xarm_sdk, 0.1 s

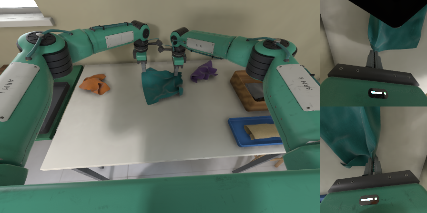R 759 -126 60, 0 0 -100, 100 1 0, 6. L 764 57 90, 1 0 -100, -100 2 -1, 2. Head -3 53. Camera 131 -4 572, 60 -3 -80, -5 -100 0
right.set_servo_cartesian([758.5, -126.5, 59.6, -179.9, -0.3, 90.5])
right.set_gripper_position(47)
left.set_servo_cartesian([763.7, 57.4, 90.0, -179.7, -0.3, -91.3])
left.set_gripper_position(16)
head.move(-2.8, 52.9)

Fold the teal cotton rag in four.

right.set_servo_cartesian([761.8, -126.3, 58.9, -180.2, -0.3, 90.5])
right.set_gripper_position(46)
left.set_servo_cartesian([766.4, 57.5, 88.5, -179.7, -0.3, -91.2])
left.set_gripper_position(22)
